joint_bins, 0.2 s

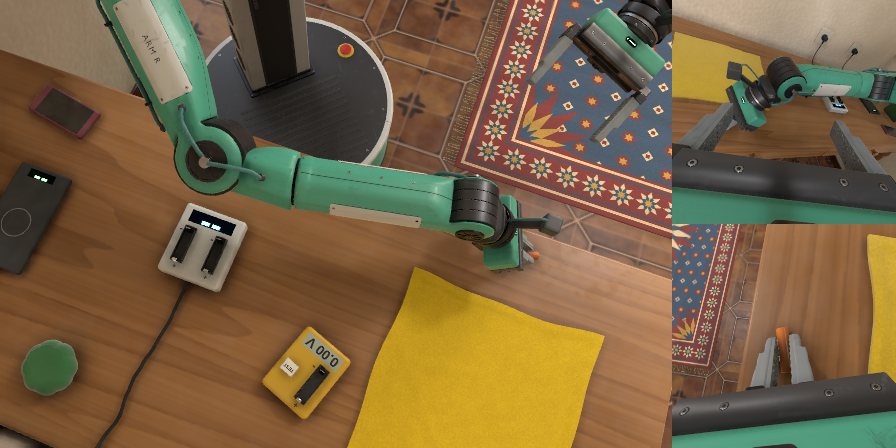R joints 60 1 -72 62 -124 53 -6, 712 164 17, 33 50 -80, 87 -48 6, 13. L joints 23 47 -10 111 -77 63 -26, 578 232 242, 35 -88 -32, -86 -44 27, 110. Torso joints 592. Camera 814 -226 954, -28 13 -95, 41 91 0

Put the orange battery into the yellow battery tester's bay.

128 128 128 129 128 129 128 17 128 128 128 128 128 128 128 255 128
